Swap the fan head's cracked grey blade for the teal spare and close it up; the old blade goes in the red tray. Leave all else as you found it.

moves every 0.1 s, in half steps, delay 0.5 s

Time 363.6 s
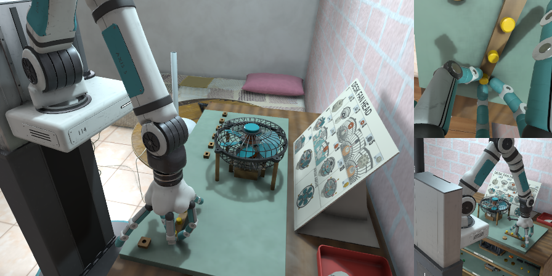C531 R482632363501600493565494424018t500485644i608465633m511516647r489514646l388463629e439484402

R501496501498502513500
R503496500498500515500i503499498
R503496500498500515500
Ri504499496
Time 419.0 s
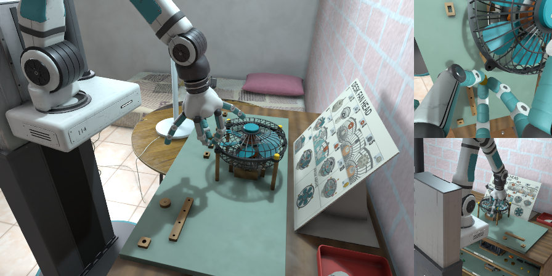C531 R503602416521598504527498404007t500490644i611464630m507511645r493510645l390464630e419470430

hold
R497498497
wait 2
R506506497
R514512498499500499500
R516512499
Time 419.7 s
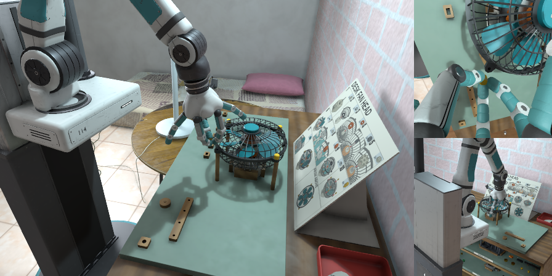C531 R503602416521598504526499404007t500490644i611464630m507511645r493510645l390464630e419470430

R514508498497502497500
R507506499
R500504500
R499502499
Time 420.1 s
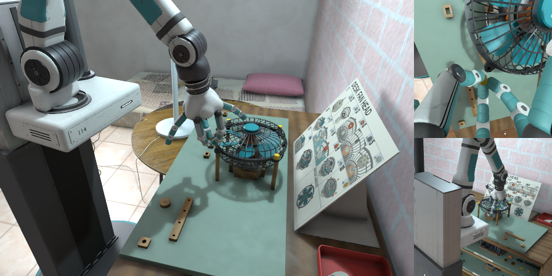C531 R505604416521598504526498404007t500490644i611464630m507511645r493510645l390464630e421471429

R497502500
R496504498
R497506497
hold
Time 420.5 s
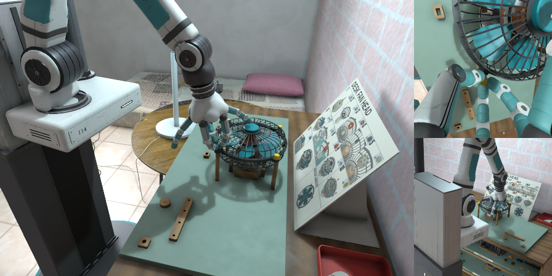C531 R507605416522598502525497403007t500490644i611464630m507511645r493510645l390464630e424472429

hold
R499504499
R500506500
R501510501
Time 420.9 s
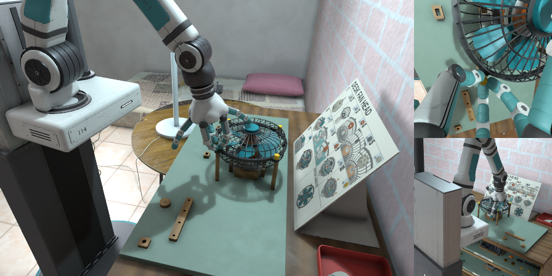C531 R507606416522597503525497403007t500491643i611464630m507510645r493510645l390464630e424472429

R501512501
R501516501
R501518501
R503520503
